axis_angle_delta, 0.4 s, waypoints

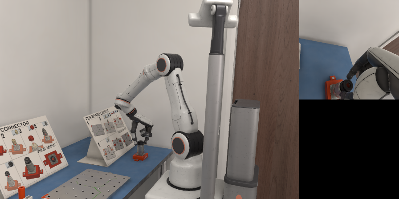R 427 -352 102, 0 0 -100, -60 -80 0, 22, tips 22 36 177, 22 97 178, 9 62 103, -14 57 92, -30 56 83. Base. Camera -217 1196 614, 36 -92 -15, -93 -36 3

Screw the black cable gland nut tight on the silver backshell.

position: 0.1 0.1 0.2; rotation: -0.01 0.00 1.00 44.4; gripper: 2.3; thumb: -0.1 0.0 0.0; index: 0.0 -0.1 0.0; middle: 0.0 0.1 0.2; ring: 0.0 0.0 0.2; little: 0.0 0.0 0.1
base: 0.0 0.0 0.0
